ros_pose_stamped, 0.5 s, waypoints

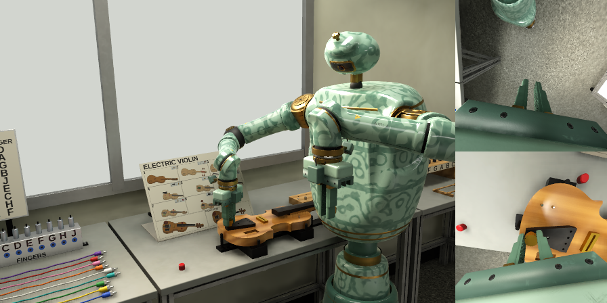R 397 -232 99, 0 0 -100, -91 -41 0, 23. L 420 299 314, -1 0 -100, -7 100 0, 13. Base. Camera 1044 1028 684, -45 -86 -23, -88 47 -3
right_pose: {position: {x: 0.3967, y: -0.2317, z: 0.0995}, orientation: {x: 0.841, y: -0.541, z: -0.001, w: 0.000}}
right_gripper: {position: 0.0229}
left_pose: {position: {x: 0.4199, y: 0.2995, z: 0.3138}, orientation: {x: 0.035, y: -0.999, z: 0.000, w: 0.003}}
left_gripper: {position: 0.0130}
base: {forward: 0.0000, left: 0.0000, turn_left: 0.000}

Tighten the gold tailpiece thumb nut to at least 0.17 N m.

right_pose: {position: {x: 0.3963, y: -0.2299, z: 0.1000}, orientation: {x: 0.446, y: -0.895, z: -0.001, w: 0.002}}
right_gripper: {position: 0.0000}
left_pose: {position: {x: 0.4195, y: 0.2997, z: 0.3139}, orientation: {x: 0.035, y: -0.999, z: 0.001, w: 0.003}}
base: {forward: 0.0001, left: -0.0001, turn_left: 0.000}
